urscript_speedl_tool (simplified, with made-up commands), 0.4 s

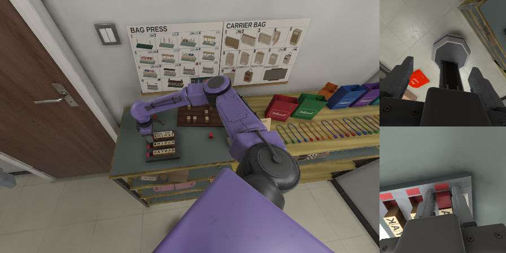R -210 641 442, 0 100 0, -13 0 99, 31. L -394 285 57, 0 100 0, 69 0 72, 94. Head -46 51. Camera 691, 0 78 63, 100 0 0

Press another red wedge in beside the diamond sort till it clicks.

right: speedl(in_tool([0.000, 0.001, -0.011, 0.00, 0.00, 0.00]), a=5)
right: rq_move(158)
left: speedl(in_tool([0.000, 0.000, 0.000, 0.00, 0.00, 0.00]), a=5)
left: rq_move(0)
set_head([0.00, 0.00])
